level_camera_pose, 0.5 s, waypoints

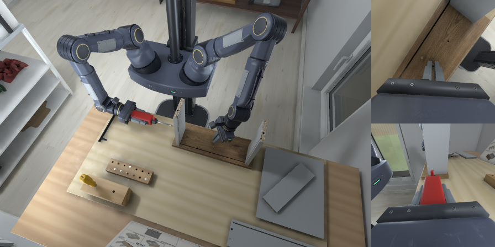R -213 913 568, 94 17 -30, -30 -2 -95, 42. L 129 931 458, -33 94 -6, -20 -1 98, 6. Base. Camera 988, -1 86 51, 100 2 0
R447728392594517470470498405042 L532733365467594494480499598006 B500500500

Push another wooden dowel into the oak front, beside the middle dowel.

R447728392594517470470498404032 L532734365468594494480500598018
